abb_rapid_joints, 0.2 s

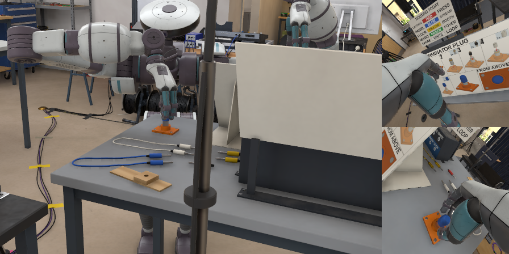R joints 151 39 -86 136 -103 85 -98, 564 9 69, -1 -1 -100, 96 30 -1, 37, tips 21 29 153, 34 86 155, 9 86 154. L joints 146 85 -48 120 98 -108 36, 500 448 288, 1 0 -100, -100 0 -1, 119, tips 22 14 152, 30 -130 154, 6 -130 154. Torso joints 193. Base. Camera 2045 73 515, -95 2 -32, 1 100 3
T_ROB_R: MoveAbsJ [150.9,39.1,-85.5,136.3,-102.7,85.0,-97.9], vmax, fine, tool0;
T_ROB_R: g_MoveTo 36.6;
T_ROB_R: Set_thumb [21.0,29.1,153.1];
T_ROB_R: Set_index [34.1,86.1,154.6];
T_ROB_R: Set_middle [8.8,86.2,154.2];
T_ROB_L: MoveAbsJ [145.5,85.0,-47.9,120.1,98.4,-107.7,35.8], vmax, fine, tool0;
T_ROB_L: g_MoveTo 119.0;
T_ROB_L: Set_thumb [21.5,13.6,151.9];
T_ROB_L: Set_index [29.9,-129.6,153.6];
T_ROB_L: Set_middle [5.8,-130.1,154.5];
Set_torso [193.1];
Set_base [0.0,0.0,0.0];

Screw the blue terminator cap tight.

T_ROB_R: MoveAbsJ [146.2,45.1,-82.4,134.7,-97.9,71.7,-125.6], vmax, fine, tool0;
T_ROB_R: g_MoveTo 36.5;
T_ROB_R: Set_thumb [21.3,28.7,153.2];
T_ROB_R: Set_index [34.4,86.8,154.8];
T_ROB_R: Set_middle [8.8,86.1,154.3];
T_ROB_L: MoveAbsJ [145.5,84.9,-48.0,120.1,98.4,-107.8,35.8], vmax, fine, tool0;
Set_base [-0.2,0.2,0.0];
